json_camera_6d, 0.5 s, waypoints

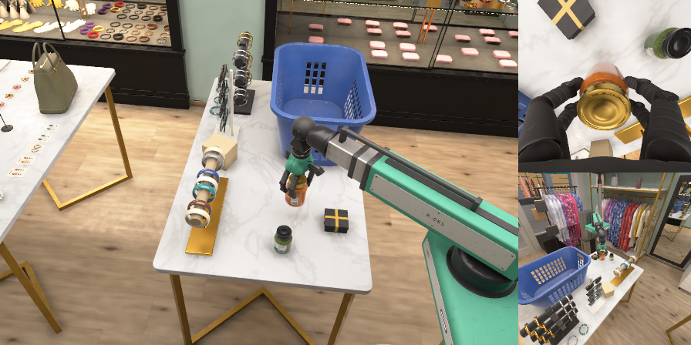R 125 48 1377, -3 72 69, -67 50 -54, 56, tips 19 -37 147, 18 35 147, -18 35 147, -18 -35 146. Camera 1135, 3 -72 -69
{"arm": {"position": [0.125, 0.048, 1.377], "rotation": [0.738, 0.483, -0.471, -0.675, 0.500, -0.543], "gripper": 0.056, "thumb": [0.019, -0.037, 0.147], "index": [0.018, 0.035, 0.147], "middle": [-0.018, 0.035, 0.147], "ring": [-0.018, -0.035, 0.146]}}

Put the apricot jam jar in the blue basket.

{"arm": {"position": [0.129, -0.044, 1.288], "rotation": [0.738, 0.484, -0.471, -0.674, 0.500, -0.543], "gripper": 0.041, "thumb": [0.018, -0.021, 0.144], "index": [0.018, 0.011, 0.141], "middle": [-0.018, 0.011, 0.141], "ring": [-0.018, -0.011, 0.140]}}
